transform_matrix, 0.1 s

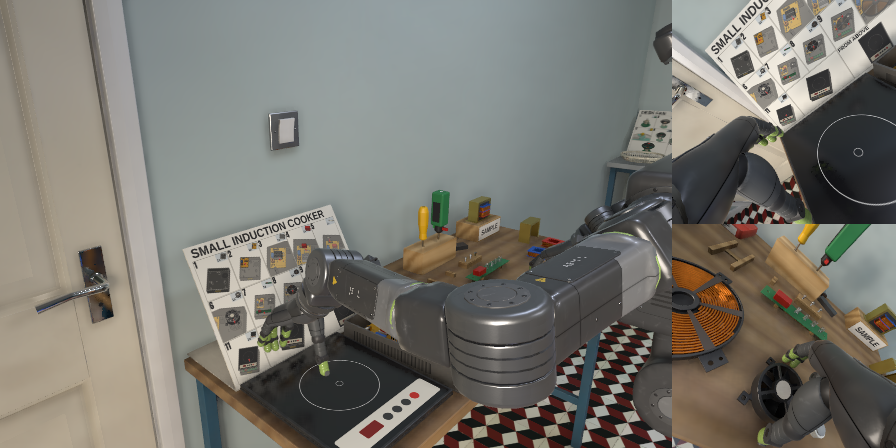R 358 -352 20, 0 0 -100, 100 -1 0, 93, tips 15 -7 124, 23 101 125, 6 101 125, -10 40 66, -21 39 59. L 452 470 134, 1 0 -100, -100 -1 -1, 96, tips 15 12 123, 21 -106 124, 4 -106 125, -13 -107 122, -28 -104 102. Base. Camera -135 940 627, 69 -65 -32, -69 -72 -2
right matrix: 0.013 1.000 0.000 0.358 1.000 -0.013 0.002 -0.352 0.002 0.000 -1.000 0.020; gripper: 0.093; thumb: 0.015 -0.007 0.124; index: 0.023 0.101 0.125; middle: 0.006 0.101 0.125; ring: -0.010 0.040 0.066; little: -0.021 0.039 0.059
left matrix: 0.007 -1.000 0.005 0.452 -1.000 -0.007 0.000 0.470 0.000 -0.005 -1.000 0.134; gripper: 0.096; thumb: 0.015 0.012 0.123; index: 0.021 -0.106 0.124; middle: 0.004 -0.106 0.125; ring: -0.013 -0.107 0.122; little: -0.028 -0.104 0.102
base: 0.000 0.000 0.000

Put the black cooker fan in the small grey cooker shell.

right matrix: 0.012 1.000 0.002 0.358 1.000 -0.012 0.001 -0.352 0.001 0.002 -1.000 0.020; gripper: 0.091; thumb: 0.015 -0.003 0.124; index: 0.023 0.098 0.125; middle: 0.006 0.099 0.125
left matrix: 0.008 -1.000 0.006 0.452 -1.000 -0.008 -0.001 0.470 0.001 -0.006 -1.000 0.135
